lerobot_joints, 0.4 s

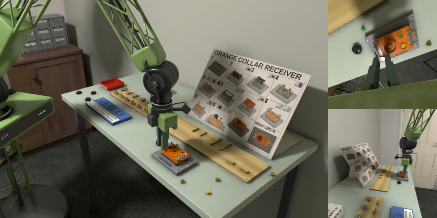R joints -1 38 111 0 30 132, 799 9 866, 0 0 -100, 75 -66 0, 16. Torso joints 589. Camera 1069 -729 1410, -30 84 -46, 94 33 -1
{"j1.pos": -0.7, "j2.pos": 38.5, "j3.pos": 111.1, "j4.pos": -0.1, "j5.pos": 30.3, "j6.pos": 132.0, "grip.pos": 15, "t1.pos": 589.4}

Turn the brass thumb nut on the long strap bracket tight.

{"j1.pos": -0.7, "j2.pos": 38.5, "j3.pos": 111.2, "j4.pos": 0.0, "j5.pos": 30.3, "j6.pos": 94.2, "grip.pos": 15, "t1.pos": 589.4}
